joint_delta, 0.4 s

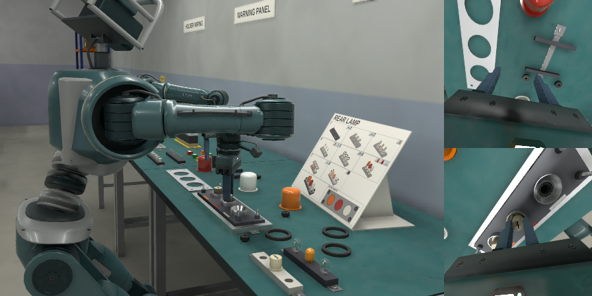R joints 92 25 -99 114 -92 81 -54, 365 -47 51, 0 0 -100, -61 -80 0, 22. L joints 98 58 -101 101 -87 85 -47, 464 292 86, 1 0 -100, 100 0 1, 70. Torso joints 303. Base. Camera -113 -1164 419, 37 91 -19, 93 -37 2

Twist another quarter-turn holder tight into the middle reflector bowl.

R491499506498494507974492 L499500500500499499500500 B500500500
